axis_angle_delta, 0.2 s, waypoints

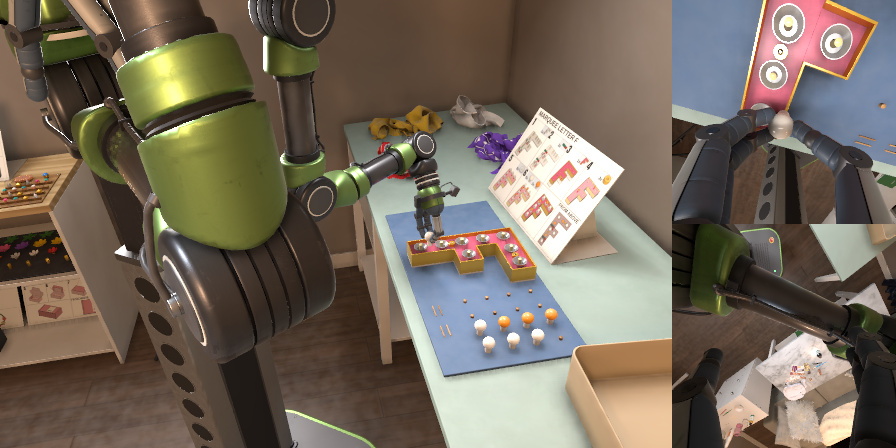R 234 -343 1600, 0 0 -100, 100 0 0, 126, tips 0 -75 146, 12 74 147, -12 74 147. L 260 468 908, 0 2 -100, 72 -69 -1, 15, tips 0 15 144, 12 -17 146, -12 -16 146. Base. Camera 625 -626 1736, -42 71 -56, 89 45 -9

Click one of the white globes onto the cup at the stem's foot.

right position: 0.0 0.0 0.0; rotation: -0.44 -0.90 0.03 0.1
left position: -2.9 1.1 0.0; rotation: 0.22 0.92 0.33 0.6; gripper: 0.0; thumb: 0.0 -2.5 -1.3; index: 0.0 2.4 -1.1; middle: 0.0 2.4 -1.1
base: 0.0 0.0 0.0
